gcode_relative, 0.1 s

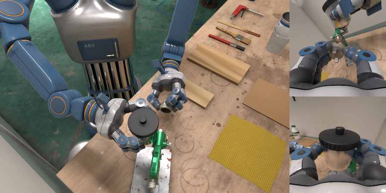R 714 146 218, 45 89 5, 89 -45 -5, 59, tips 0 -39 116, 15 42 117, -15 42 117. L 620 224 161, 96 -29 -4, -27 -82 -50, 23, tips 0 23 114, 16 -20 116, -17 -25 117. Camera 946 128 687, -56 6 -83, 12 99 -1

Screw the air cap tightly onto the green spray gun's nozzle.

T1 G91 G1 X0.0 Y0.0 Z0.0 A0.0 B0.0 C0.0 S43.9
T2 G91 G1 X11.0 Y-4.9 Z0.8 A0.1 B-0.5 C1.0 S8.4
T2 M100 (index) -1.2 0.0 1.0
T2 M100 (middle) 1.2 0.0 0.0
